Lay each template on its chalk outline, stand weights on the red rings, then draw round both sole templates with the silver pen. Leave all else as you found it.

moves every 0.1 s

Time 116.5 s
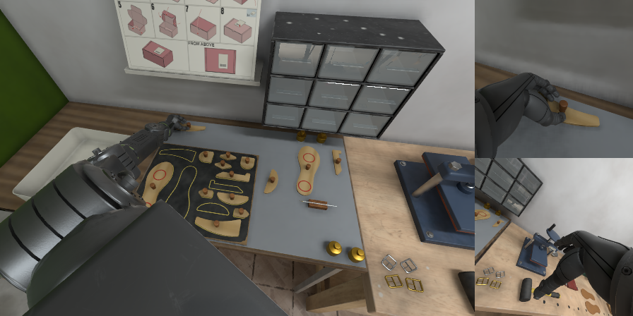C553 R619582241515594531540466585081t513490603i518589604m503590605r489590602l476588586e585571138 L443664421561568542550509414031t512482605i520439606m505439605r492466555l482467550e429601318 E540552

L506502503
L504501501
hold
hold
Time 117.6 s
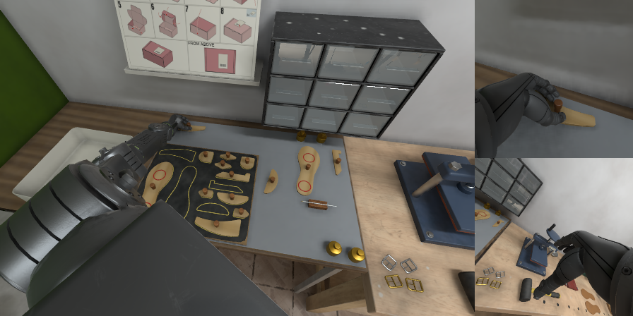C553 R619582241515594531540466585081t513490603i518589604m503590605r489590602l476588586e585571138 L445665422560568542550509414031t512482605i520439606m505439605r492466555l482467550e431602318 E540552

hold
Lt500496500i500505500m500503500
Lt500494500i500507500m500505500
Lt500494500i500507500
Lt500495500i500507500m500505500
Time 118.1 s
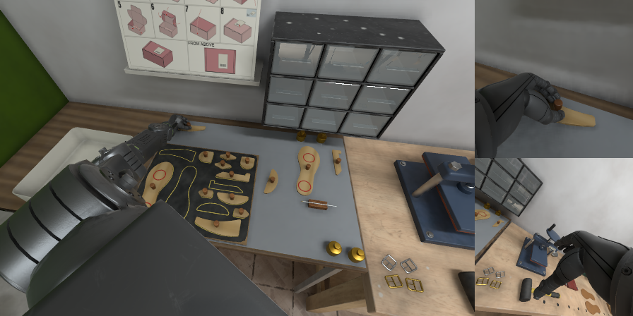C553 R619582241515594531540466585081t513490603i518589604m503590605r489590602l476588586e585571138 L445665422560568542550509414020t512477605i520445606m505443605r492466555l482467550e431602318 E540552

Lt500495500i500507500m500505500
Lt500495500i500507499m500505500
Lt500499500i500502499m500505500
Lm500505500
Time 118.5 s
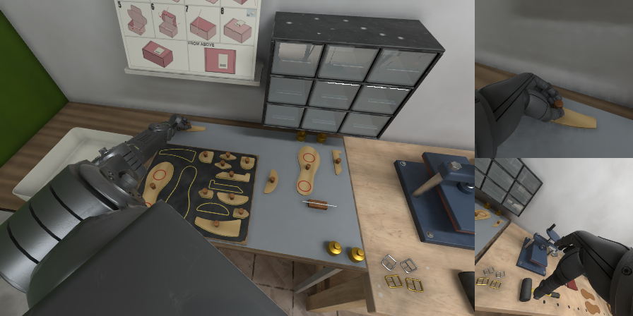C553 R619582241515594531540466585081t513490603i518589604m503590605r489590602l476588586e585571138 L445665422560568542550509414013t512475605i521449606m505449605r492466555l482467550e431602318 E540552

Lm500505500
Lt500496499i499502499m500501499
Lt501491498i499504499m500501499
Lt501488497i499505499m500502498r500500497l500500498
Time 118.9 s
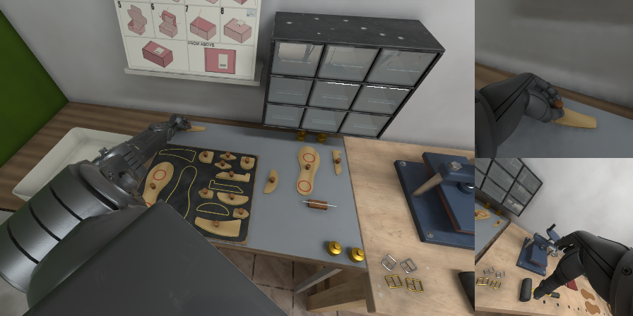C553 R619582241515594531540466585081t513490603i518589604m503590605r489590602l476588586e585571138 L445665422560568542550509414012t512475605i520449606m505451605r492466555l482467550e431602318 E540552

Lt501490497m500503498
Li499506498m500504498l501500498
Li498507498r500500498l501500498
Lr500500498
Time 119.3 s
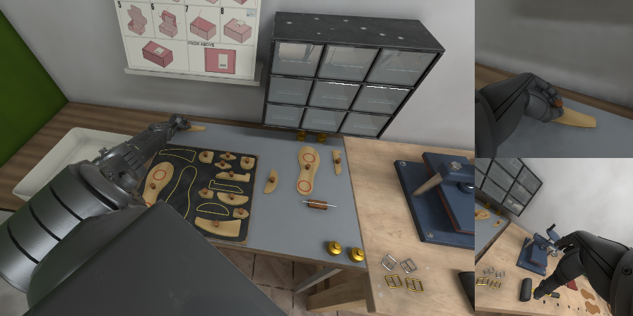C553 R619582241515594531540466585081t513490603i518589604m503590605r489590602l476588586e585571138 L445665422560568542550509414011t513473605i521449606m505451605r492466552l482467548e431602318 E540552

Lt500491498r500500498l500500498
Lr500500498l500500498
Lr500500498
Lr500499498l500499498
hold
L506496495
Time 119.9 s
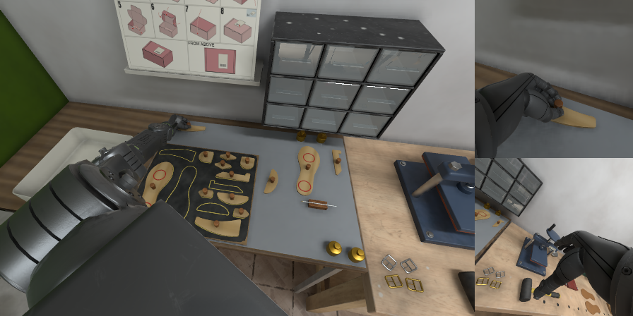C553 R619582241515594531540466585081t513490603i518589604m503590605r489590602l476588586e585571138 L445665422560568542550509414011t512474605i520449606m505451605r492465549l482466544e431602318 E540552

L518493486
L534483474501500500500t501490497r499499499l500499499
L546472461
L552470448499500500500t502488497
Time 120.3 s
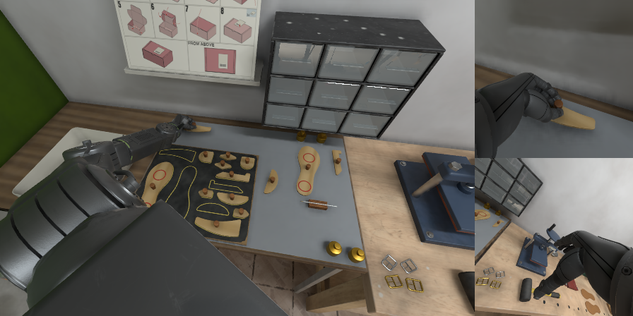C553 R619582241515594531540466585081t513490603i518589604m503590605r489590602l476588586e585571138 L454659416560567543550510414011t512474605i520450606m505451605r491465548l482465543e419594317 E540552

L554475438i499507497m500504498r500499499
L556484434498500500500
L557491432499500500500
L557496432
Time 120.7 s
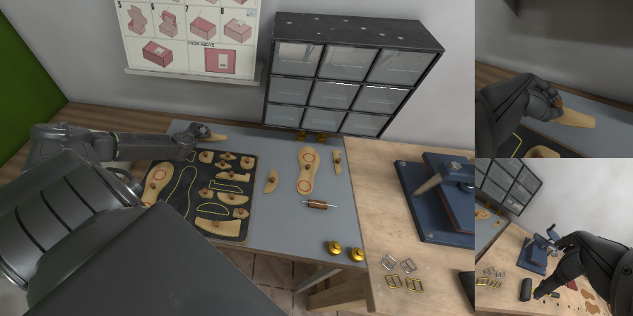C553 R619582241515594531540466585081t513490603i518589604m503590605r489590602l476588586e585571139 L472653395559568543551509415010t512473605i520450605m505451605r491464547l482465543e411583317 E540552

L557498432500499499500
L557498433
L557498433
L557498433
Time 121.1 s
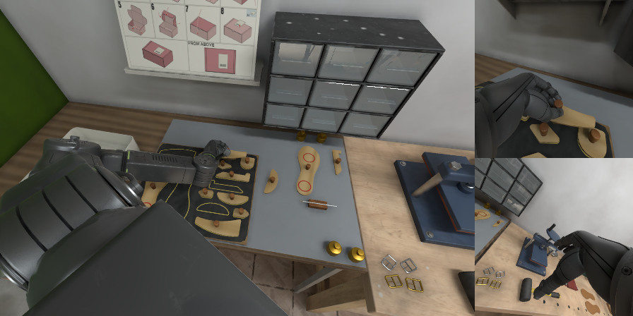C553 R619582241515594531540466585081t513490603i518589604m503590605r489590602l476588586e585571139 L491653372559568544553509415010t512473605i520450605m505451605r491464547l482465543e414592314 E540552

L557499432500500500500e528554470
L558500432500499499500e534564453
L557500432e540568435
L555502433e547563422
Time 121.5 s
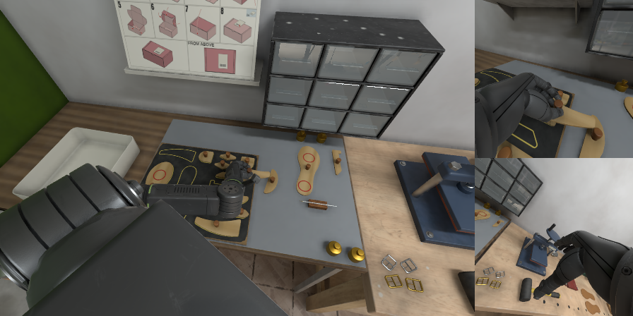C553 R619582241515594531540466585081t513490603i518589604m503590605r489590602l476588586e585571139 L511653350559568544553509416010t512473605i520450605m505451605r491464547l482465543e424612301 E540552

L554504433500499500500e553553413
L548513440e553539413
L539525452e546525429
L525531468
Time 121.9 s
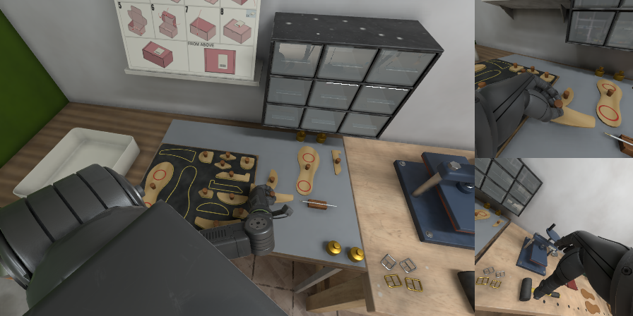C553 R619582241515594531540466585081t513490603i518589604m503590605r489590602l476588586e585571139 L527656330558568545554509417010t512473605i520450605m505451605r491464547l482465543e441627273 E540552

L512528483500500499500
L503519494
L500512499
L499507500
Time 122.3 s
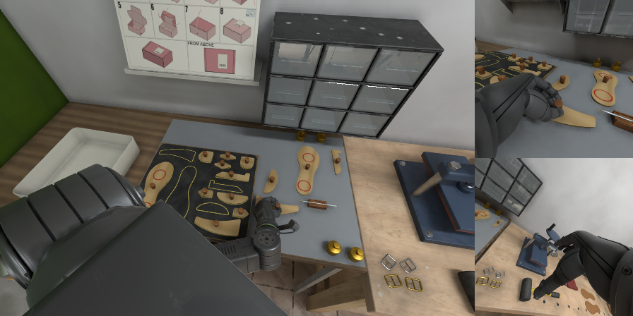C553 R619582241515594531540466585081t513490603i518589604m503590605r489590602l476588586e585571139 L531664325558568545555509417010t512473605i520450605m505451605r491464547l482465543e445628268 E540552

L499504500
hold
hold
hold
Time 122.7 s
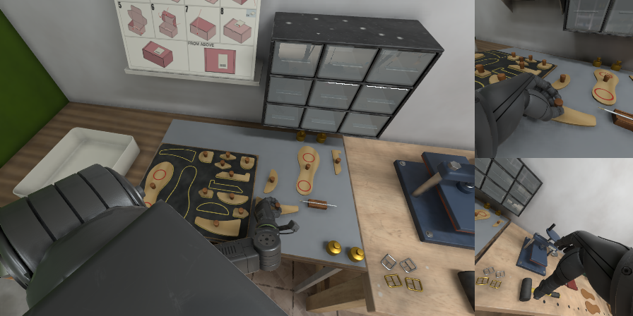C553 R619582241515594531540466585081t513490603i518589604m503590605r489590602l476588586e585571139 L531665325558568545554509417010t514472605i521448606m505451605r491464547l482465543e445628268 E540552

hold
L499500500
hold
Lt499490496i498510497m500504499
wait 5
Lt499493498i499507498m500503499
Lt500498500i500502500m500501500
L499501500t500501500i500499500m500499500
Lt500501500i499499500m500498500
Lt500502500i499498500m500498500
Lt500503499i500498499m500497500
Lt500506500i500493499m500492500r500500501l500500501
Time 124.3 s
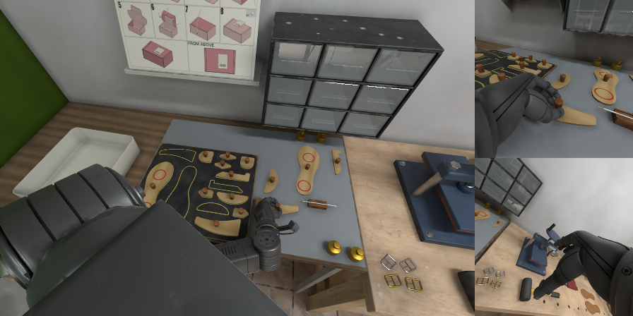C553 R619582241515594531540466585081t513490603i518589604m503590605r489590602l476588586e585571139 L531665325558568545554509417015t513475604i521445606m505449605r491464547l482465543e445628268 E540552

Lt500506500i500494499m500489500r500502503l500502502
Li499496500m500489501r500502505l501503503
Lt499502500m500492501r500501503l500501503
Lr500500502l500500502
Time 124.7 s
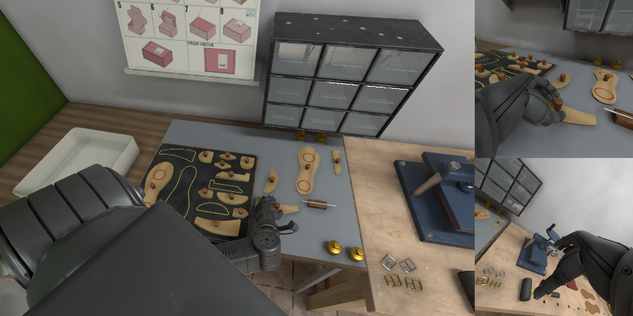C553 R619582241515594531540466585081t513490603i518589604m503590605r489590602l476588586e585571139 L531665325558568545554508417029t513480604i520440605m505437605r492466551l482467546e445628268 E540552

Lr500500502l500500502
L499499500i500501500m500501500
L499498500m500504500r500500502
L498497500r500500502l501500501
L495496498m500503500l501500501
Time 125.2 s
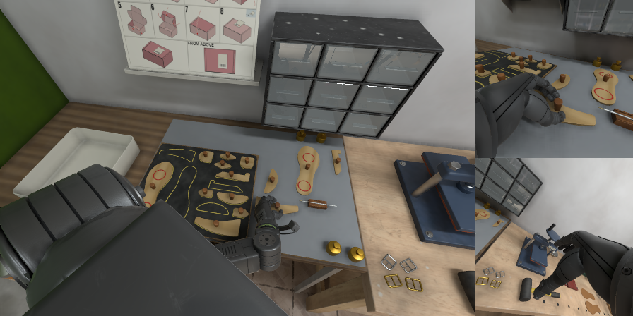C553 R619582241515594531540466585081t513490603i518589604m503590605r489590602l476588586e585571139 L531665325558568545554508417029t512481604i520441605m505439605r492466554l482467548e445628268 E540552

L492495496l500500501
L487494492r500500501l500500501
L485493490l500500501e487497487
L488495492e491497487
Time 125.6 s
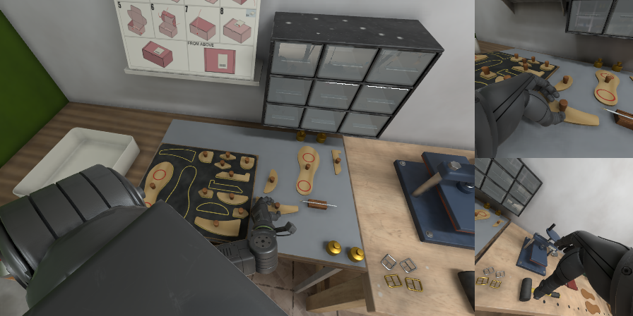C553 R619582241515594531540466585081t513490603i518589604m503590605r489590602l476588586e585571139 L528663323558568545554508417028t512481604i520441605m505440605r492466555l482467549e442628266 E540552

L493497496
hold
hold
hold
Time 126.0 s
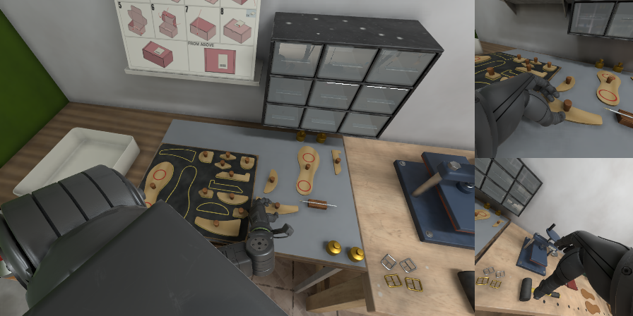C553 R619582241515594531540466585081t513490603i518589604m503590605r489590602l476588586e585571139 L526662322558568545554509417028t512481604i520441605m505440605r492466555l482467550e441627264 E540552

hold
hold
L498500501
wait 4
L503495503503501498500
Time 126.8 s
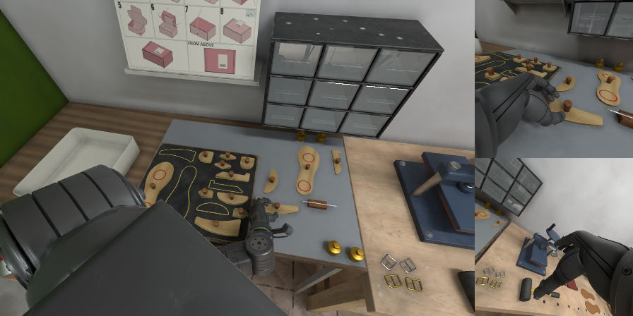C553 R619582241515594531540466585081t513490603i518589604m503590605r489590602l476588586e585571139 L526662322558568545554509417028t512481604i520441605m505440605r492466555l482467550e441627264 E540552

L512483508508505493500
L526466514516510485500e500500522
L541446516523518477500e499499535
L553429511529527470500e498497548
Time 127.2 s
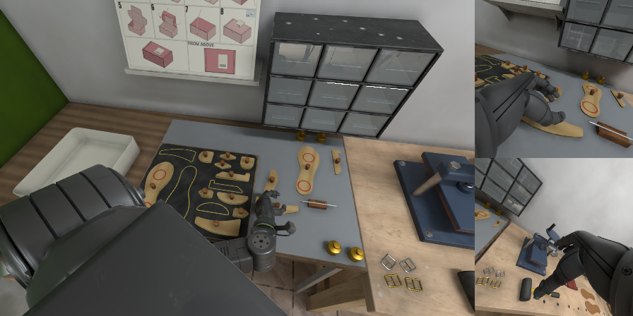C553 R619582241515594531540466585081t513490603i518589604m503590605r489590602l476588586e585571139 L534653326571552548548514413028t512481604i520441605m505440605r492466555l482467550e441627270 E540552

L560417497532539467500e498492558
L561416477532551468500e496486567
L554428455529563476500e495477574
L540453440525570491500e493468579
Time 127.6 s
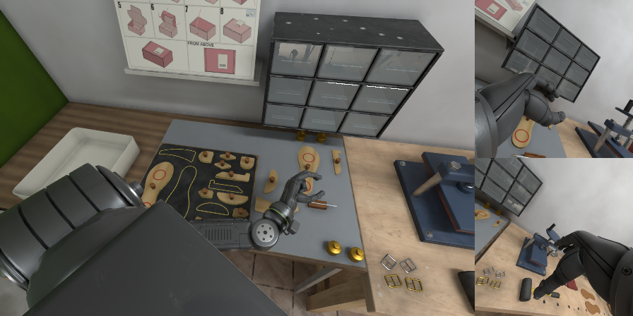C553 R619582241515594531540466585081t513490603i518589604m503590605r489590602l476588586e585571139 L556624320599508513509537407028t512481604i520441605m505440605r492466555l482467550e441624290 E540552

L521482438522571510500e491457580
L504502453522562527500e492450577
L491510476525549538500e494444570
L480512500529535544500e494441562
